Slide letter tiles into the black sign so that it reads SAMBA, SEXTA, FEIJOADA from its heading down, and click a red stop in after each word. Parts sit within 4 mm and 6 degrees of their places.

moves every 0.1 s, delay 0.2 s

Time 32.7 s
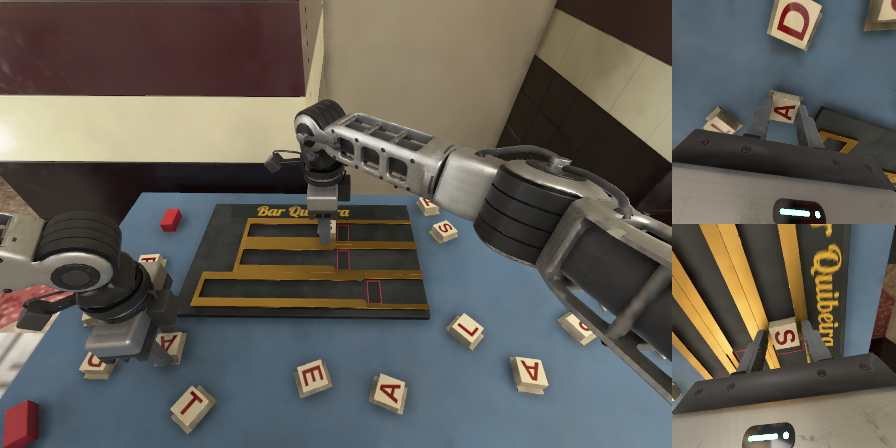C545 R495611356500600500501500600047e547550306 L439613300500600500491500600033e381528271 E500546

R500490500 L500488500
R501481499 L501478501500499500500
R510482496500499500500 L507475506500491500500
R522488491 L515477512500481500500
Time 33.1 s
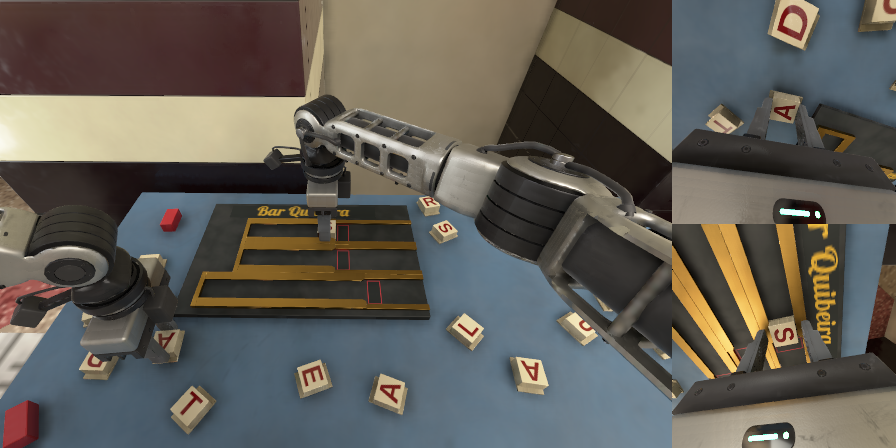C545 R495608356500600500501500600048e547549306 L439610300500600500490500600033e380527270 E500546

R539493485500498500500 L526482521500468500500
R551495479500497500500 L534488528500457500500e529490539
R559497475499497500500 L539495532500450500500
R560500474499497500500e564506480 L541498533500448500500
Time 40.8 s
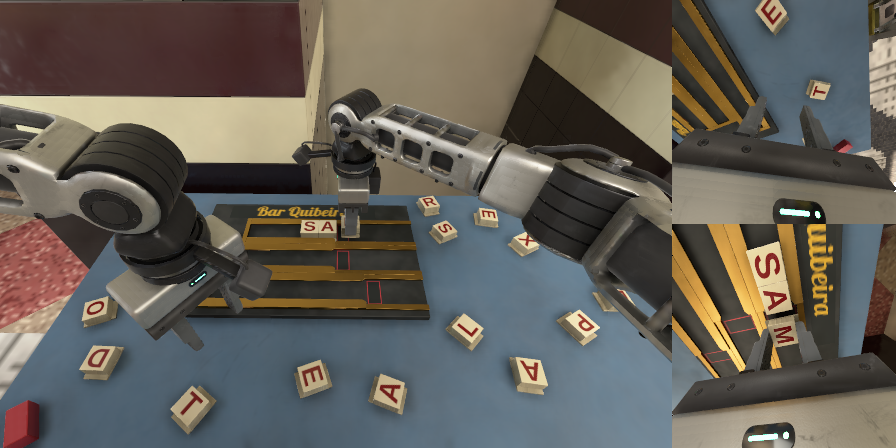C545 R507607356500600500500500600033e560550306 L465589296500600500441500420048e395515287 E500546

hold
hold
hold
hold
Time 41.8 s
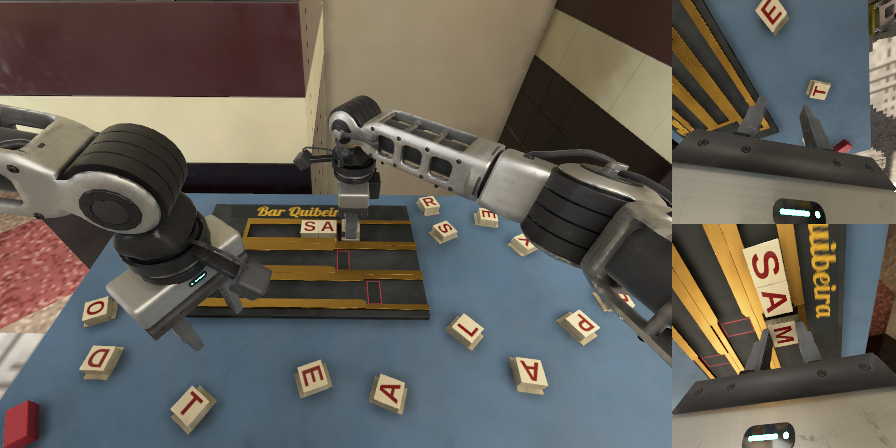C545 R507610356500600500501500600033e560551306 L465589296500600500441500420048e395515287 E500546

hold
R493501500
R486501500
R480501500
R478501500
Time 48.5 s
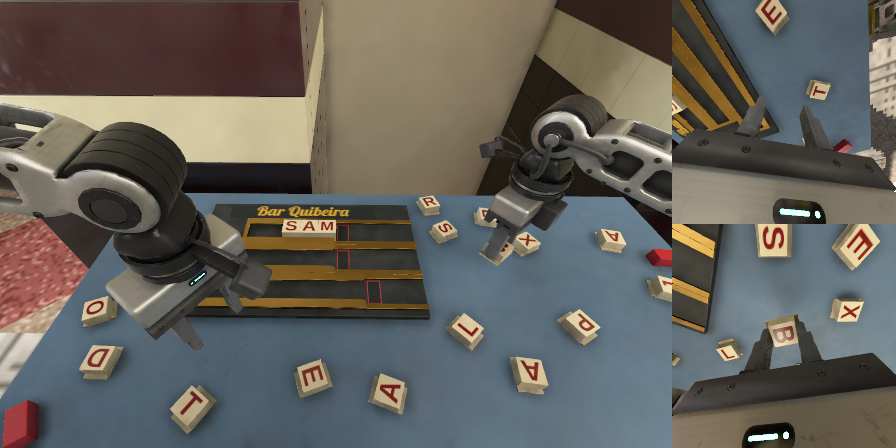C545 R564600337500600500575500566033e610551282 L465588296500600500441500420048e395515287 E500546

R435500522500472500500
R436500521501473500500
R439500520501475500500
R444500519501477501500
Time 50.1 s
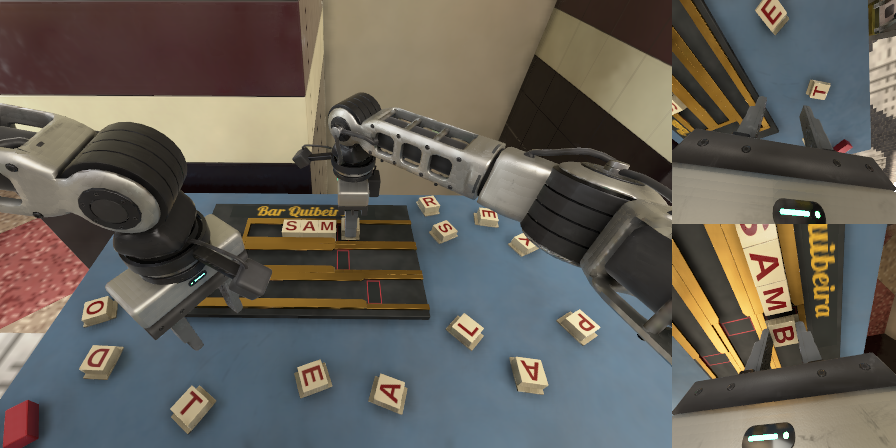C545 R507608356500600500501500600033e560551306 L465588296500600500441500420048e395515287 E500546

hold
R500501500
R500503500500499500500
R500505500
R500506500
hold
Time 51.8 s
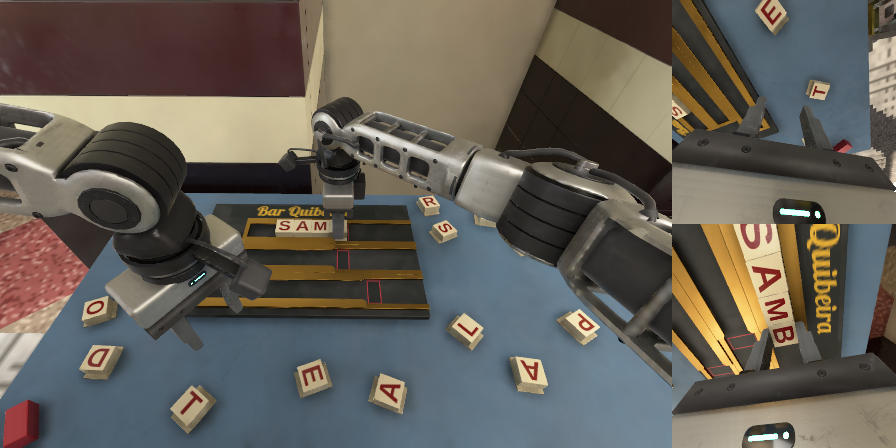C545 R500610356500600500500500600033e552551306 L465588296500600500441500420048e395515288 E500546

R496502500500500500515
hold
hold
hold
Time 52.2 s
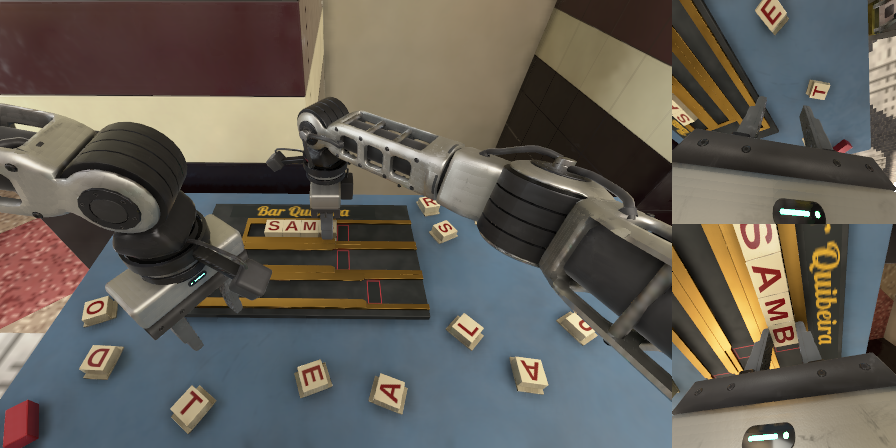C545 R496610356500600500500500600034e548550306 L465588296500600500441500420048e395515287 E500546

R501497500500500500511
R501489500
R502482500500501500500 L501500500500501500500
R511483499500504500500 L507502498500506500500
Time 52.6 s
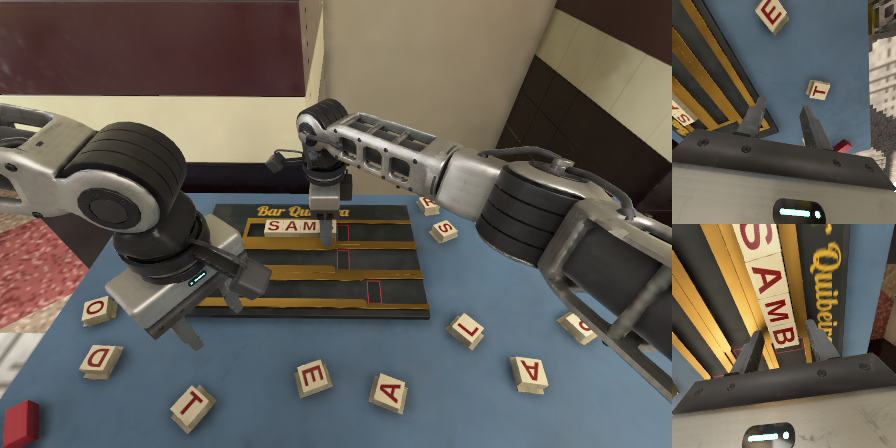C545 R496610356500600500500500600059e548550306 L465588296500600500441500420048e395515287 E500546

R524489498500507500500 L516504496500511500500
R543493497500513500500 L528507494500518500500
R556495495500517500500 L537510493500525500500
R564497493499519500500 L542511492500529500500e546502528
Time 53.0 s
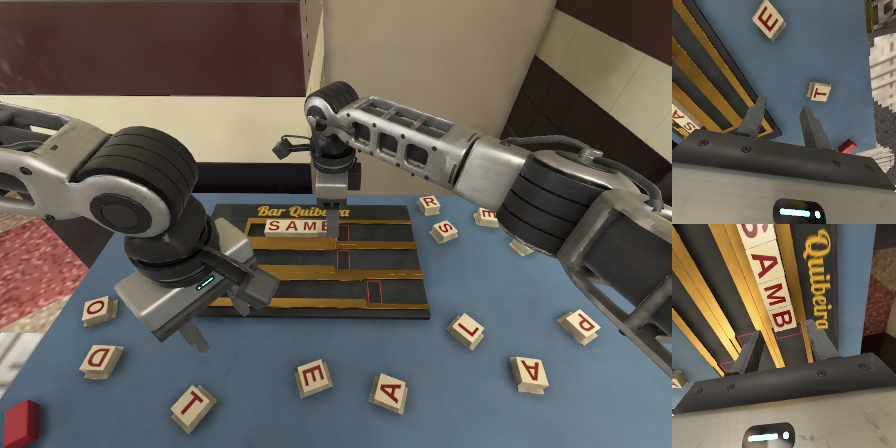C545 R501604356500600500505500600059e555548307 L468589295500600500434500425048e399515290 E500546

R566499493499520500500 L543511490500530500500
R567500493500520500500 L543511490500530500500
R567500493500520500500e549504477 L544511491500530499500
R567500493499520500500 L544511491500530499500
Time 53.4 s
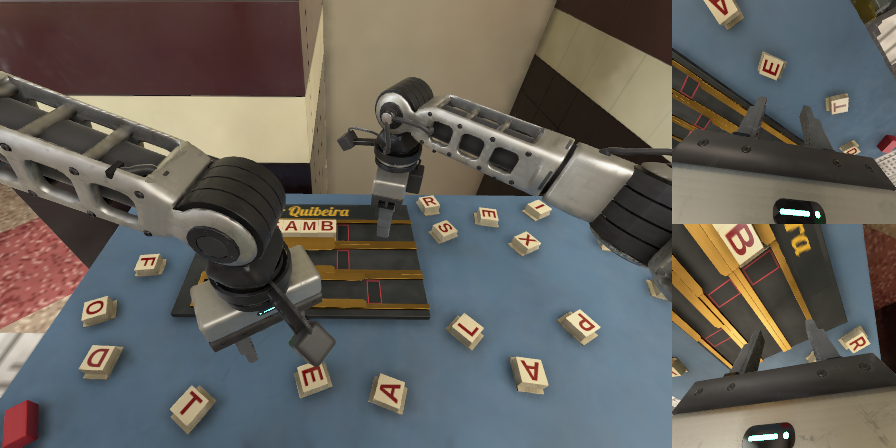C545 R527602353500600500532500595059e579550303 L485593292499600500410499457048e417516302 E500546

R567501494499521500500 L543511491500529500500
R566501494500521500500 L541510491500528500500
R566500493500520500500 L538509492500526499500
R567500493500520500500 L530508493500521499500
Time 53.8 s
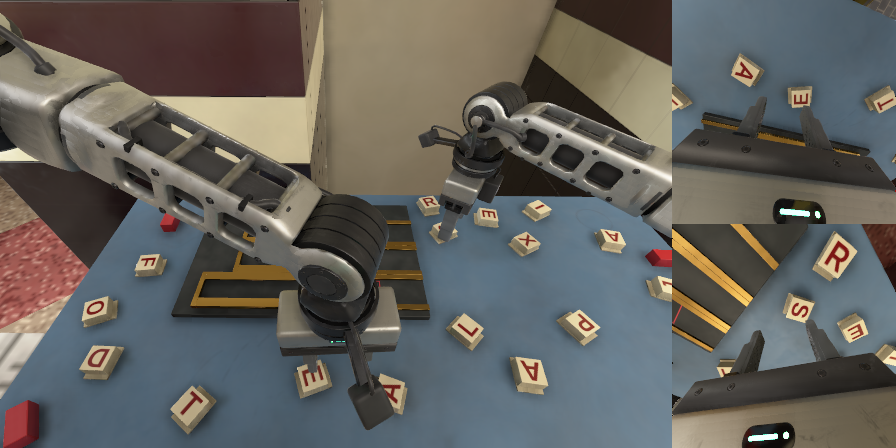C545 R556602350500600500559500581059e599551292 L503599288499600500400499500048e438521308 E500546

R567500494500520500500 L522506495500515499500e522503499
R566500494500520500500 L513503497500509500500
R566500493499520499500 L506501499500504500500
R567500493499520499500
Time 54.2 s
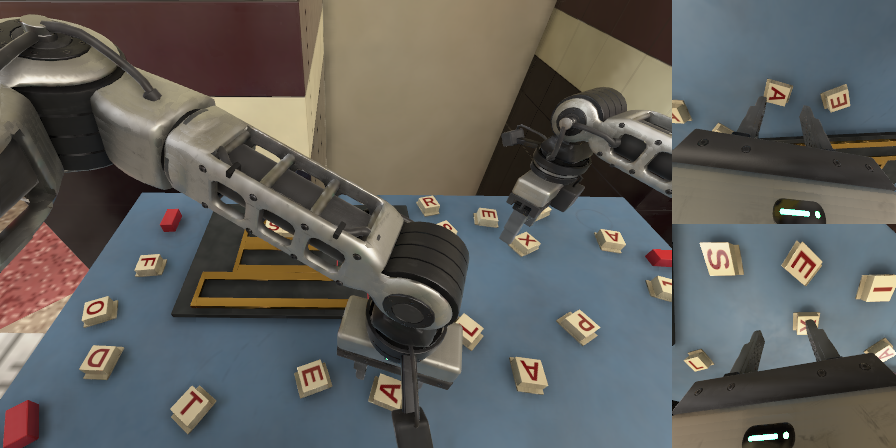C545 R585602348499600500581500559059e612548281 L517602285500600500405500531048e452524308 E500546

R566499494500520500500
R567500494501520500500
R566500494500520499500
R563500494500519499500
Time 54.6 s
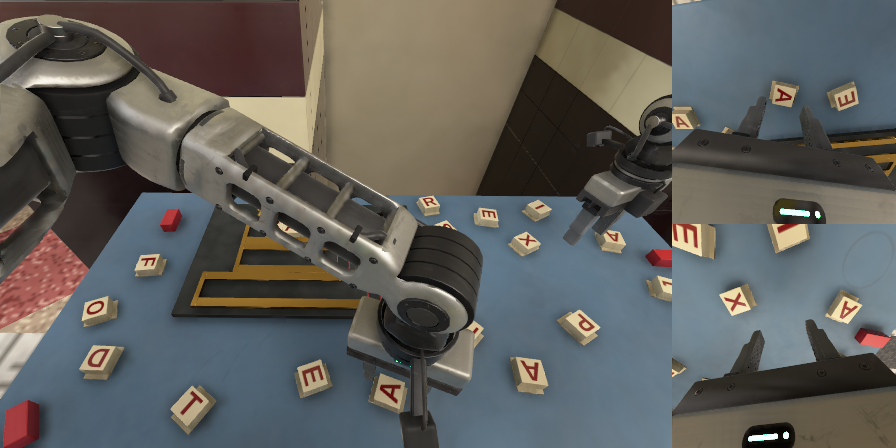C545 R613602345500600500595501532059e618546273 L518602285500600500406500535048e454524308 E500546

R557500495500518500500
R547500495500514499500
R534500497500510499500
R519500499500506499500
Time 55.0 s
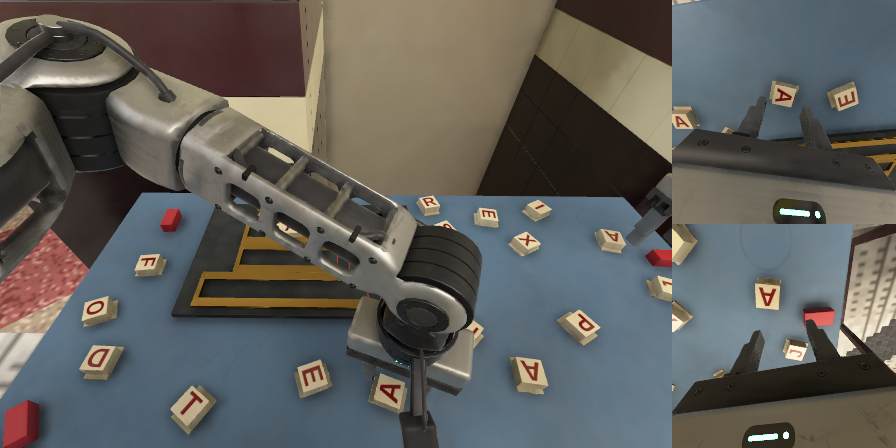C545 R640602343499600500600501504059e618544274 L518602285500600500406500535048e454524308 E500546

R508500500
R503500501
R501500501
hold
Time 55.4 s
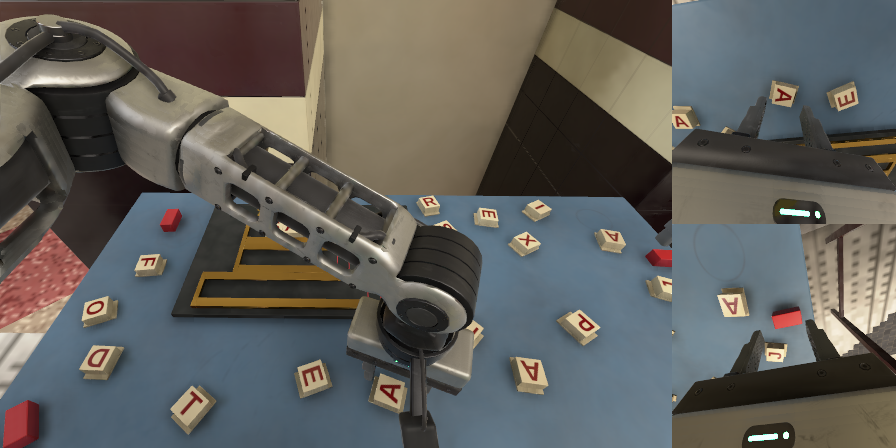C545 R650602341500600500600500494059e616542279 L518602285500600500406500535048e454524308 E500546

hold
hold
L501511500
L501522499
L500525499
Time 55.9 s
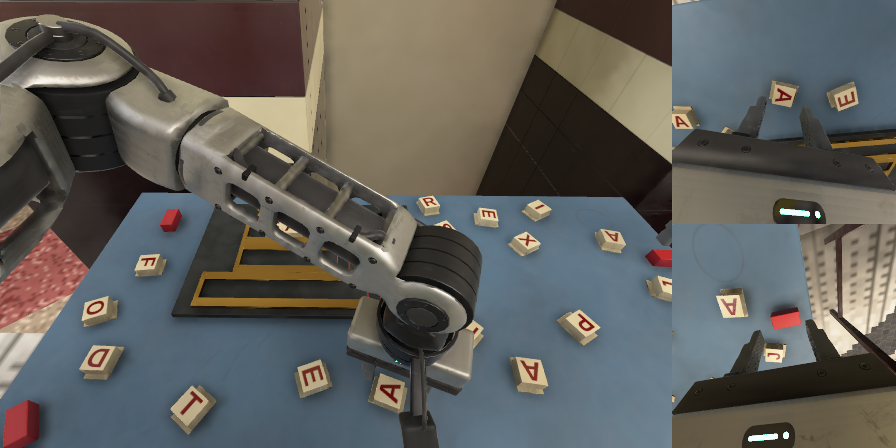C545 R651602342500600500600500494059e615542279 L518602285500600500406500535048e454524308 E500546

L500522499
L500515500
L500507501501500500474
hold
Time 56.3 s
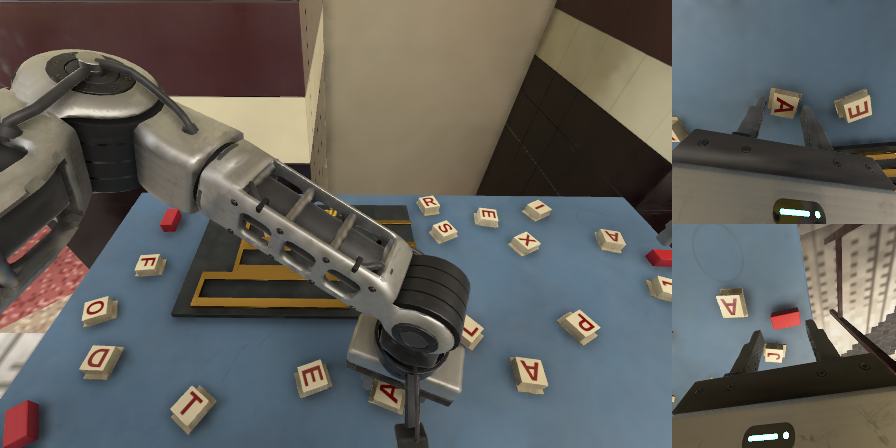C545 R651602342500600500600500494059e615542279 L519612285500600500406500535048e456530308 E500546

hold
hold
L500498500
L500489500
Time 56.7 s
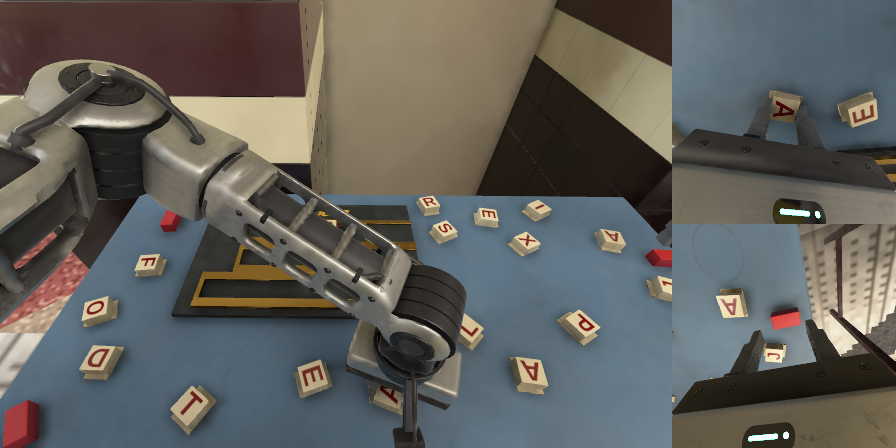C545 R651602342500600500600500494059e615542279 L519613285500600501406499535033e456531308 E500546

L500478501
L499474510499505500500
L497476521499510500500
R500500500 L494483536500517500500e482487501
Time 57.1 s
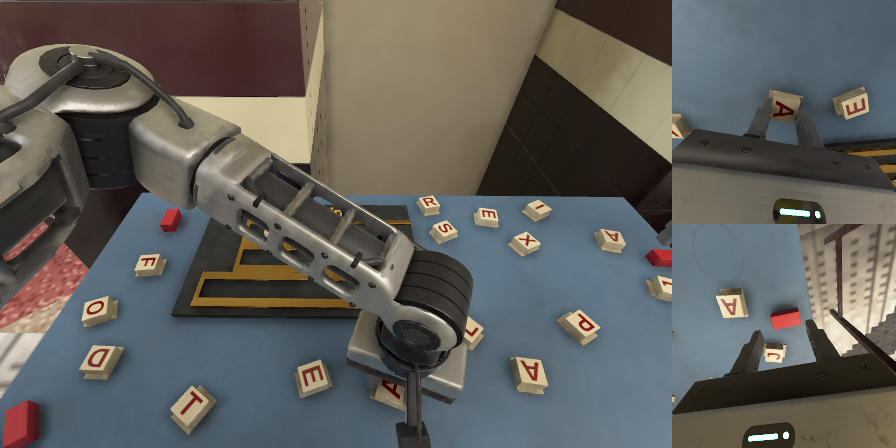C545 R651602342500600500600500494059e615542279 L519607285500600501407500536033e455528308 E500546

L492489548500524500500e481492501
L492494555500527500500e482500501
L492499557501528500500e487503500
L491501558501529500500e492505500
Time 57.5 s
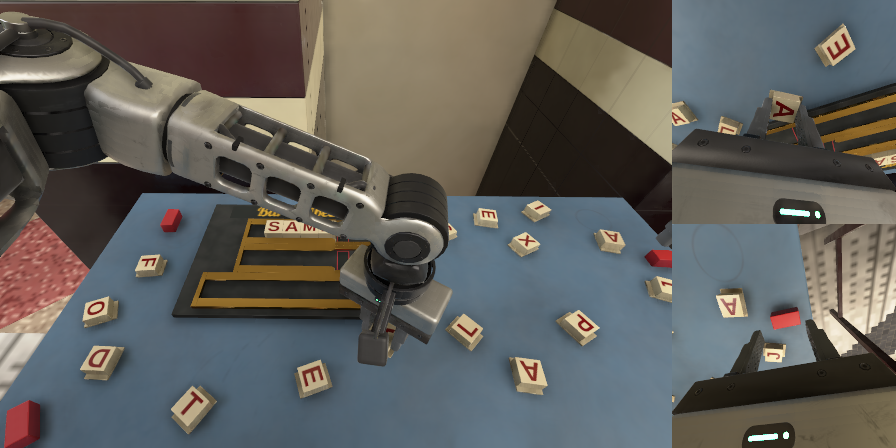C545 R651603342500600500600500494059e615543279 L516601302500600499420500560033e448524309 E500546

L491499559501529500500e496506500
L491499558500529500500e501507500
L492501557500529500500e507510500
L492500554501528500500e513510501
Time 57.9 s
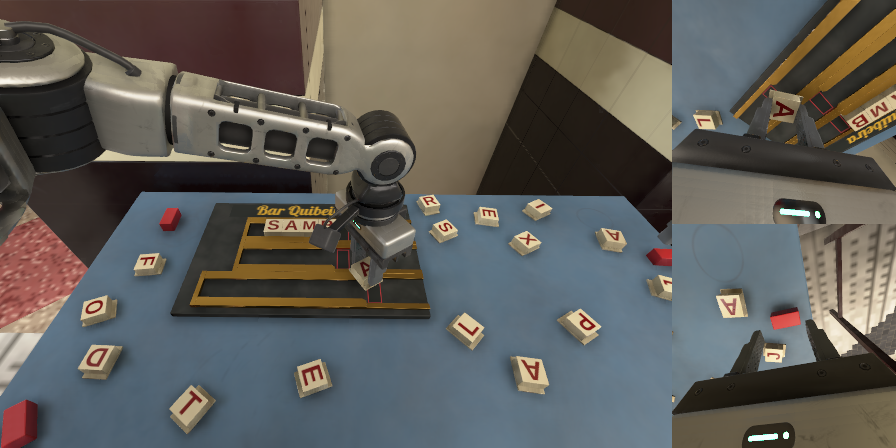C545 R651601342500600500600500494059e616542279 L512599327500600500452500587033e445525309 E500546

L493501550501526500500e518509499
L495504540501521500500
L496507530501515500500
L498511518501509500500
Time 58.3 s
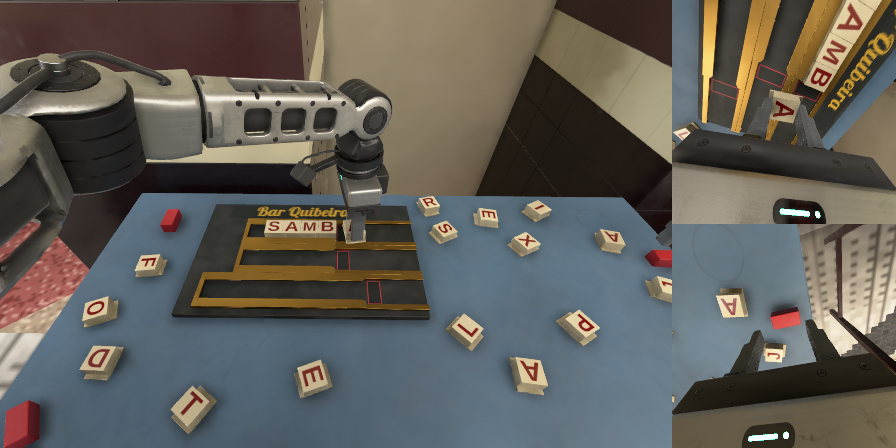C545 R651603342500600500600500494059e615543279 L508601349500600499488501599033e450530309 E500546

L499514508501505500500
L500514502
L500512500
L500508500
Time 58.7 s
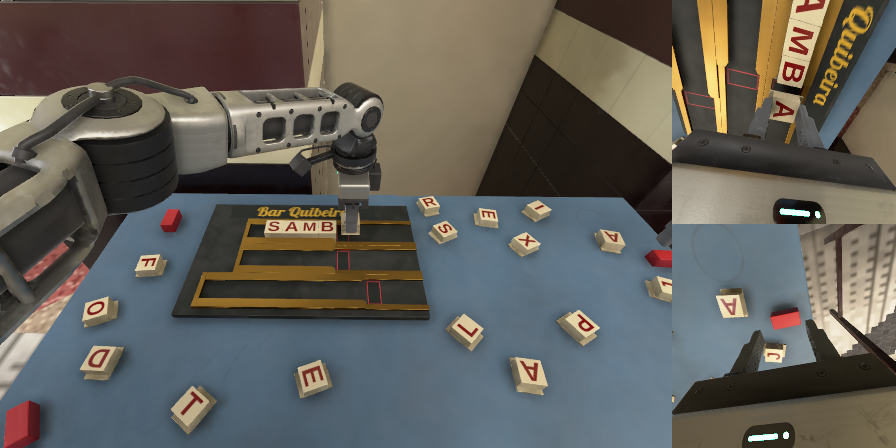C545 R651603342500600500600500494059e615543279 L507606356500600500500500600033e455535308 E500546

L500504500
L500502500
hold
hold
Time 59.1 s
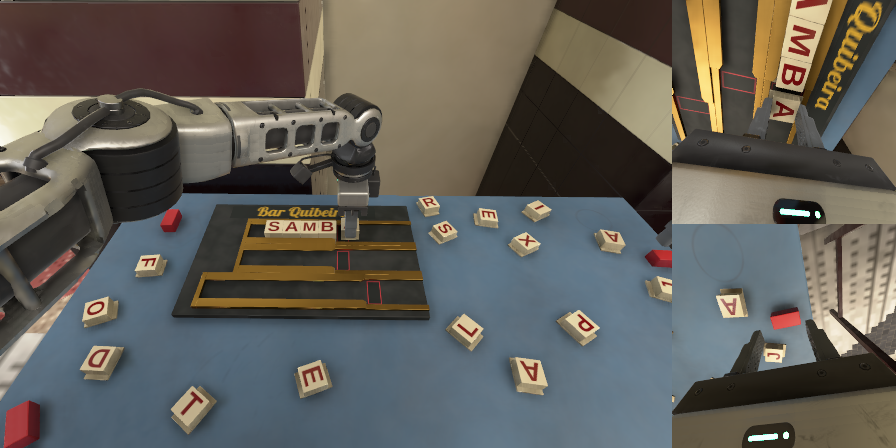C545 R651603342500600500600500494059e615543279 L507609356500600500501500600033e456537308 E500546

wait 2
L500501500
L500503500
L500505500
L500506500
hold
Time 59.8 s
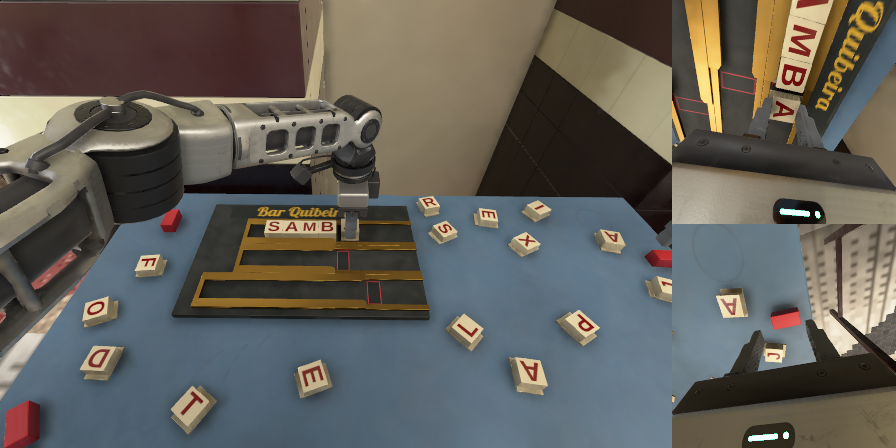C545 R651603342500600500600500494059e615543279 L507609356500600500500500600033e456538308 E500546

hold
hold
L494501500
R501502500 L487501500
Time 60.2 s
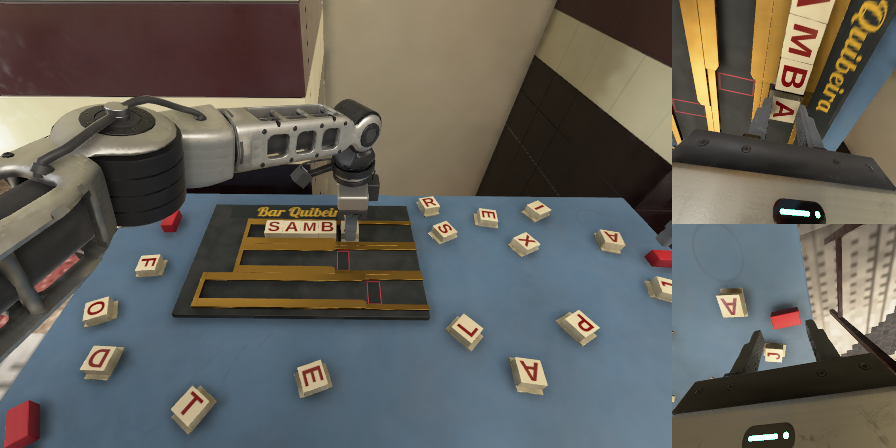C545 R651603342500600500600500494059e615543279 L507611356500600500500500600033e456538307 E500546

R501511500500501500500 L480501500
R502520500 L478501500
R502524500500501500500 L481501500
R501522501 L486501500
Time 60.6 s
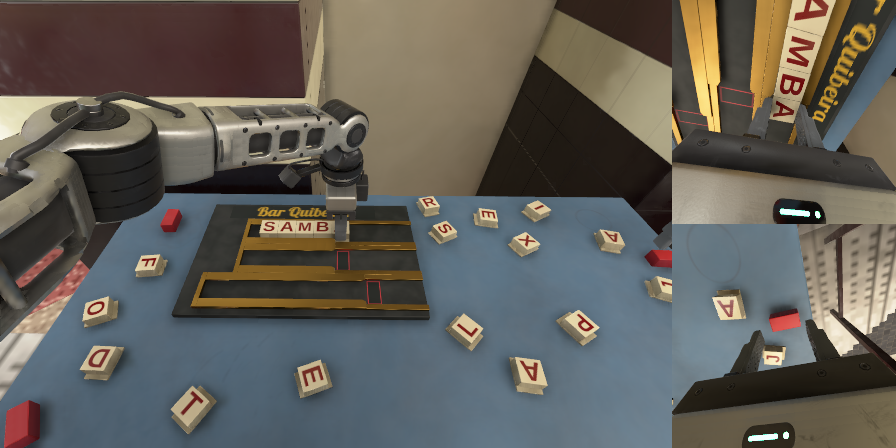C545 R651606342500600500600500493059e615543280 L501611356500600500500500600033e451538308 E500546

R501515501 L491501500
R501507500500500500475 L496501500500500500515
hold
R500500500
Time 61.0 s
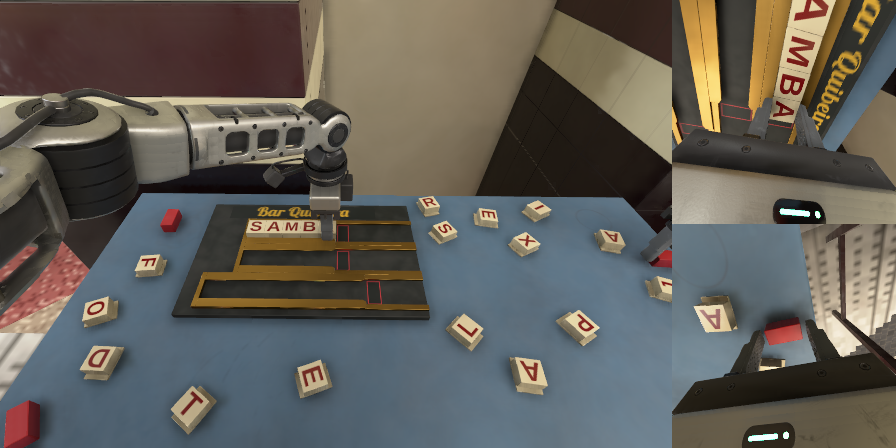C545 R651614342500600500600500493059e610546284 L496611356500600500501500600033e445537308 E500546

hold
R500498500 L501498500
R500488500 L500488500e500491502
R499478500 L499475499e494481501
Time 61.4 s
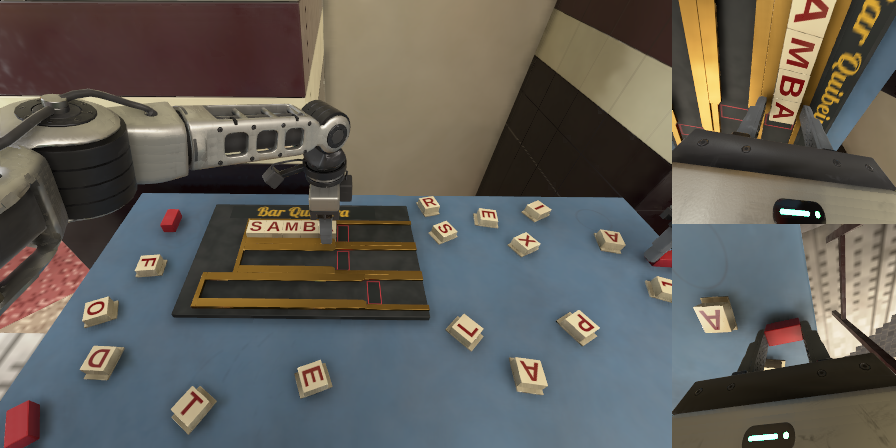C545 R651614342500600500600500493045e610546284 L496611356500600500500500600048e445537308 E500546

R490474501500503500500 L494459490
R477476503500507500500 L489449479
R459482504500512500500 L481459464
R446489505500516500500 L474476451e452477489
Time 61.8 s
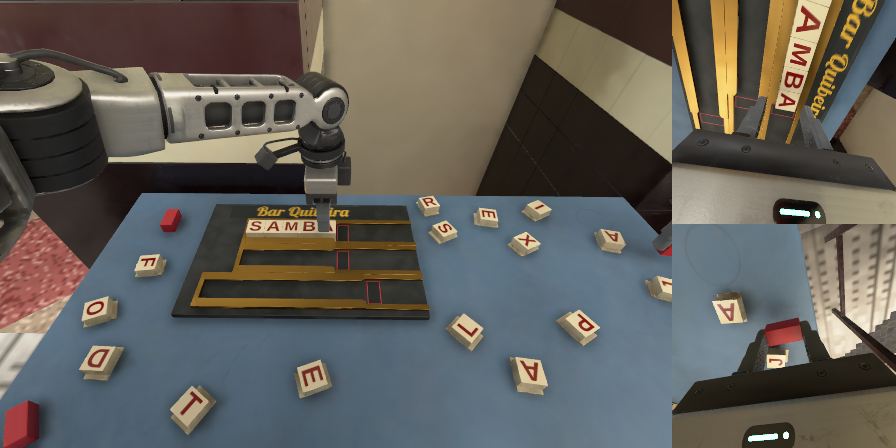C545 R648605342500600500599500489045e614544279 L494598353500600501500499600048e441530309 E500546

R439494506500518501500 L469490444e450485485
R437498506500518501500 L468497441e453490482
R435500507500519501500 L468500440e457494480
R435501507500519501500 L469501441e460496478
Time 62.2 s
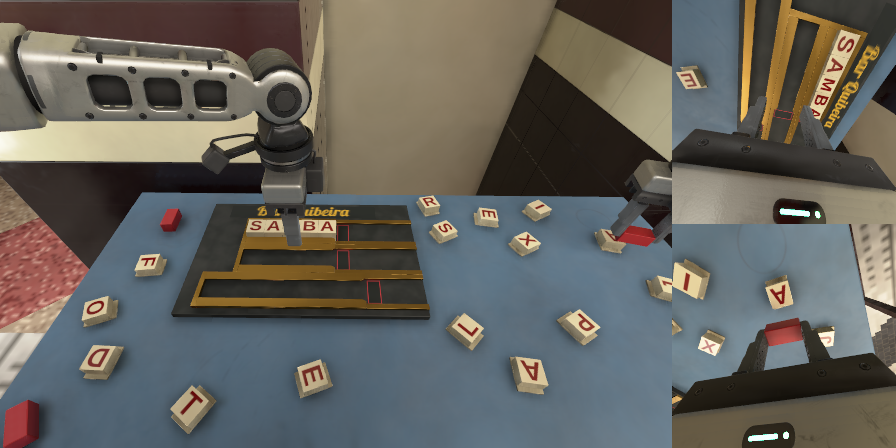C545 R626600344501600500594499467045e619544272 L484588332500600501500499600048e421520304 E500546

R436500507500519501500 L470501444e464498477
R436500507500519500500 L472501448e469498477
R437500507500519500500 L478500458e474500480
R437500506500519500500 L484500469e482501485
